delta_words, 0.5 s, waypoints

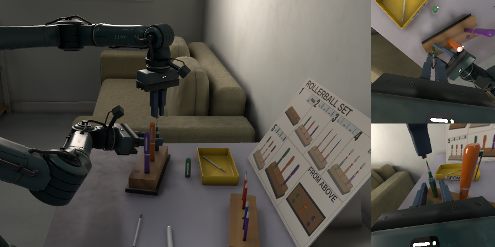R -63 468 984, 88 19 43, 44 -2 -90, 30. L -61 384 985, -1 100 0, -75 0 -66, 11. Base. Camera 548, 2 39 92, 100 -5 0

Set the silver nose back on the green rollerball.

R right 0 close 30 L down 19 near 2 close 11 B500500500
